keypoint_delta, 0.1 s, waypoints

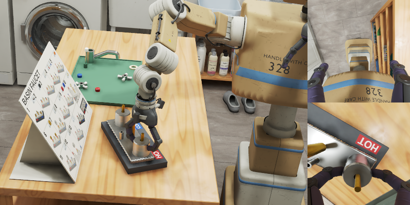R 31 889 1319, 0 100 0, 75 0 -67, 47, tips 0 -34 132, 0 29 130. L 521 623 1412, 0 100 0, -99 0 13, 126, tips 0 75 146, 0 -74 147. Base. Camera 1810, 4 48 87, 100 -8 0

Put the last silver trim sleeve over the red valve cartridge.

R500500500512500490489500510t500504499i500495499 L500500499500500501500500501 B499500500
